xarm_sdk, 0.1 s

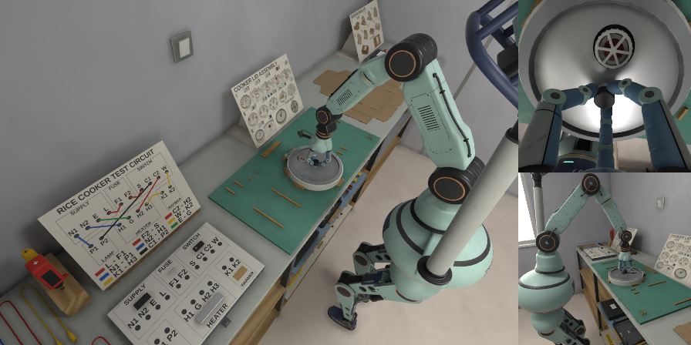R 430 -45 59, 1 3 -100, -35 -94 -3, 20, tips 0 -18 146, 17 2 145, -15 12 145. Base. Camera 98 824 967, 39 -55 -74, -79 -62 4
arm.set_servo_cartesian([429.5, -45.3, 58.8, -178.1, 0.2, -20.6])
arm.set_gripper_position(118)
arm.move_thumb(0.0, -17.5, 145.5)
arm.move_index(16.7, 2.4, 144.9)
arm.move_middle(-15.1, 11.8, 145.4)
base.move(0.0, 0.0, 0.0)

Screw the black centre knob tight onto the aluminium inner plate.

arm.set_servo_cartesian([427.6, -45.6, 57.8, -177.7, 0.5, -26.6])
arm.set_gripper_position(29)
arm.move_thumb(1.0, -3.6, 138.9)
arm.move_index(-7.3, 8.6, 135.1)
arm.move_middle(-5.5, -9.6, 135.9)
base.move(0.0, 0.1, 0.0)
